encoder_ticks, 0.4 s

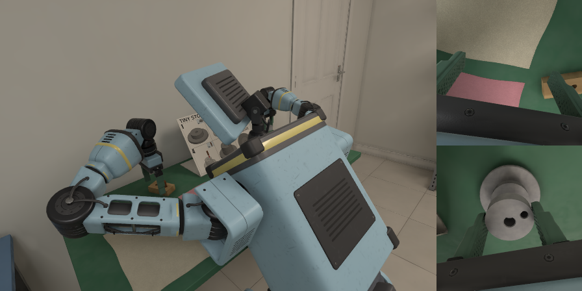R joints 138 58 -89 54 88 -103 -5, 586 -570 880, 0 0 -100, 1 -100 0, 57. L joints 149 60 -82 121 114 -107 -26, 412 274 950, 0 0 -100, 100 -3 0, 110. Torso joints 247. Base. Camera -320 546 1395, 72 -57 -40, -65 -76 -9
3619,2708,1038,2662,3054,882,1995,57,3739,2736,1112,3429,3350,836,1750,110,247,0,0,2048

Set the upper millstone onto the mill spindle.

3582,2720,1043,2680,3055,914,2003,47,3740,2737,1112,3429,3350,836,1750,110,247,0,0,2048
